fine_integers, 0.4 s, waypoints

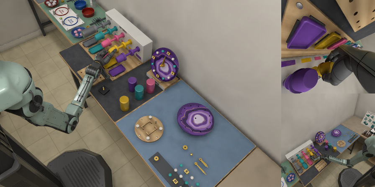R 689 359 115, 97 16 17, -1 77 -64, 39, tips 19 27 148, 31 85 150, 8 85 150, -13 51 68. Base. Camera 132 -614 1210, 36 44 -82, 78 -63 1
68855,35935,11457,-5964,12802,-4533,3941,1872,2658,14806,3109,8484,14998,788,8533,14971,-1340,5133,6758,0,0,0

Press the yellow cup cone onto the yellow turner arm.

68722,35890,11510,-5985,12795,-4534,5250,1869,1786,14801,3116,9264,15021,777,9332,14987,-1340,5033,7058,0,0,0
